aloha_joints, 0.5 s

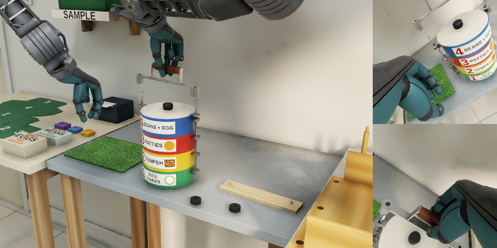R joints -38 23 -73 122 -68 -80 78, 59 5 1075, 3 0 -100, 100 -3 4, 7, tips 15 35 124, 23 57 125, 6 56 125, -10 41 64. L joints -37 43 -85 105 -74 -77 116, -100 140 972, 0 0 -100, -100 0 0, 16, tips 15 -31 124, 24 -62 125, 6 -62 125, -10 -40 66. Torso joints 675. Base. Camera -814 -603 1294, 80 50 -33, 53 -85 0
[-0.644, 0.754, -1.480, 1.825, -1.297, -1.351, 2.029, 0.17, 0.015, -0.031, 0.124, 0.024, -0.062, 0.125, 0.006, -0.062, 0.125, -0.010, -0.040, 0.066, -0.656, 0.396, -1.280, 2.127, -1.184, -1.394, 1.364, 0.07, 0.015, 0.035, 0.124, 0.023, 0.057, 0.125, 0.006, 0.056, 0.125, -0.010, 0.041, 0.064, 0.675, 0.000, 0.000, 0.000]

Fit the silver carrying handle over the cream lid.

[-0.644, 0.754, -1.480, 1.825, -1.297, -1.351, 2.029, 0.16, 0.015, -0.031, 0.125, 0.025, -0.062, 0.125, 0.006, -0.062, 0.125, -0.010, -0.040, 0.066, -0.658, 0.356, -1.272, 2.102, -1.189, -1.435, 1.320, 0.06, 0.015, 0.036, 0.123, 0.024, 0.056, 0.125, 0.006, 0.056, 0.125, -0.010, 0.041, 0.065, 0.675, 0.000, 0.000, 0.000]
